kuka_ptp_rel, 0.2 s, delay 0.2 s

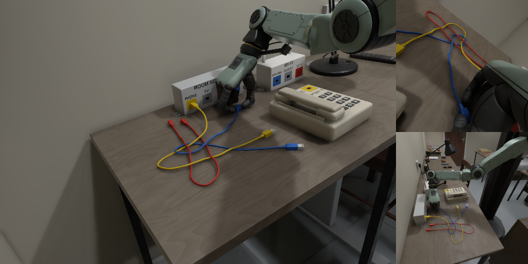R joints 86 44 45 37 -95 -97, 238 -598 760, 0 2 -100, 98 21 0, 12, tips 22 35 129, 23 78 131, 8 52 87, -14 48 77. Torso joints 588. Base. Camera 542 133 1172, -20 -84 -51, -95 29 -11

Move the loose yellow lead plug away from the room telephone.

PTP_REL {A1 0.36, A2 -4.56, A3 10.30, A4 0.40, A5 -1.14, A6 11.10}
GRIP(11.0)
SET_thumb({thumb_x -0.5, thumb_y -9.0, thumb_z 3.4})
SET_index({index_x -1.5, index_y 7.2, index_z 3.4})
SET_middle({middle_x -1.0, middle_y 0.1, middle_z 7.2})
SET_ring({ring_x 0.0, ring_y 0.2, ring_z 6.1})
